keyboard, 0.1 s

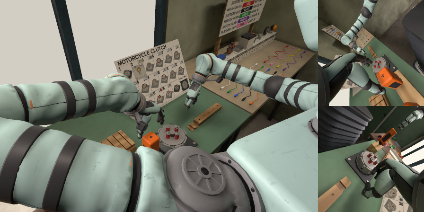R 177 588 693, 0 100 -1, -62 0 -79, 15, tips 14 20 91, 14 59 92, 5 36 62. L 1 451 425, 0 100 0, -68 0 -74, 74, tips 13 4 104, 19 -82 106, 6 -82 105. Base. Camera 709, 4 65 76, 100 -6 0

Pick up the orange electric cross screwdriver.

R> f1 e1 L> d1 f1 s1 e1 x1
